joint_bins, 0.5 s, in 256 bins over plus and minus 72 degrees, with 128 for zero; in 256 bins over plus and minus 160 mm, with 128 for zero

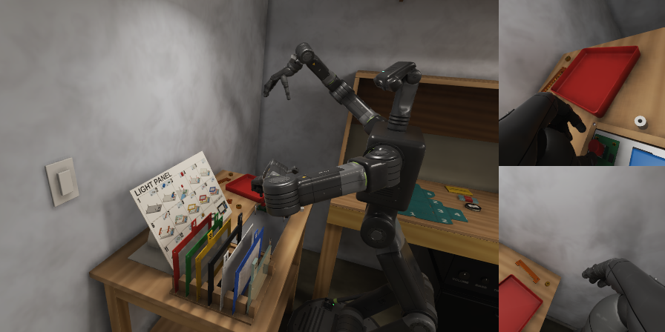R joints 120 32 -76 79 -98 98 -134, 520 -162 474, 0 0 -100, 100 0 0, 96, tips 15 -12 123, 21 106 124, 4 106 125, -13 107 122, -28 104 102. L joints 77 48 -94 116 50 -45 44, 444 83 66, 4 -10 -99, -78 62 -10, 17, tips 15 -24 124, 15 -70 126, 7 -43 73, -10 -41 65, -21 -39 58. Torso joints 361. Base. Camera 31 1109 656, 40 -84 -37, -89 -45 6

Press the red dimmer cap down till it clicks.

128 128 128 128 128 128 128 255 128 128 128 128 128 128 128 128 128 128 128 128 128 128 128 114 138 137 134 104 145 139 46 128 128 128 128 128 128 128 128 129 128 128 130 128 128 129 128 128 128 128
